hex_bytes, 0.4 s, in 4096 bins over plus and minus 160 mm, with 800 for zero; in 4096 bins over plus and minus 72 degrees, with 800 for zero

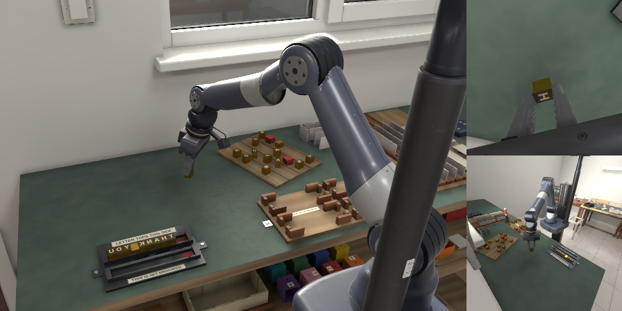R -116 631 1014, -25 97 8, -31 0 -95, 23. Base. Camera 728, 1 50 86, 100 -1 0

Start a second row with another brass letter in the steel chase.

760D9483078580664EFFF800800800
